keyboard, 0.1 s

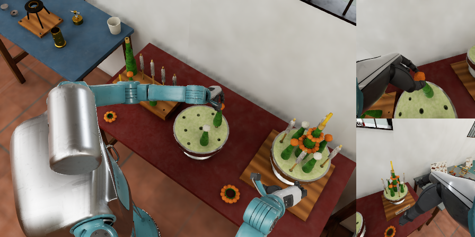R 310 981 351, -3 82 58, 100 0 4, 96, tips 15 -12 123, 21 106 124, 4 106 125. L 188 1215 787, 32 94 -12, -36 0 -93, 11, tips 20 -28 125, 21 -70 126, 5 -40 64. Camera 1533, 1 86 51, 100 -1 0

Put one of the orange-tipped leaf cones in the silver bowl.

L> f2 s1 x11
